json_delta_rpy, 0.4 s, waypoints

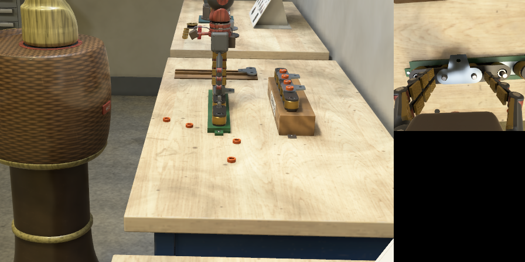R 504 184 61, 0 1 -100, 20 -98 -1, 108. Base. Camera 891 -1743 623, -22 92 -34, 97 23 1

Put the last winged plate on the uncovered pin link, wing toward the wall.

{"arm": {"position": {"x": 1.7, "y": 16.5, "z": 31.1}, "rotation": {"roll": -0.1, "pitch": 0.2, "yaw": 8.0}, "grip": 0.84}}
